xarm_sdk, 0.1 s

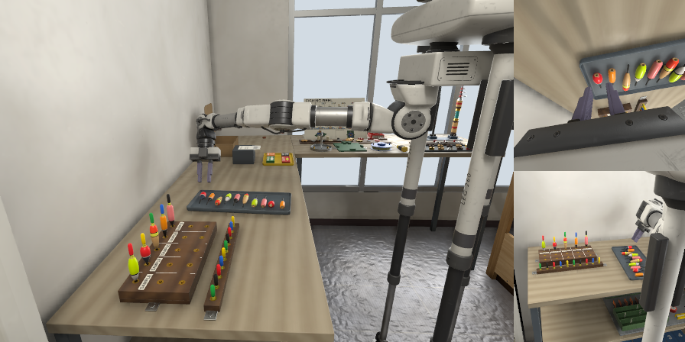R 885 -183 70, 2 48 -87, -100 5 1, 25. Base. Camera 657 866 457, 2 -95 -32, -100 -2 -2
arm.set_servo_cartesian([884.9, -182.6, 70.1, 179.4, 29.0, -93.3])
arm.set_gripper_position(195)
base.move(0.0, 0.0, 0.0)

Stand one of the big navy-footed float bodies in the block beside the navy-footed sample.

arm.set_servo_cartesian([887.6, -183.5, 64.2, 179.8, 28.7, -93.3])
base.move(-0.2, 0.1, 0.0)
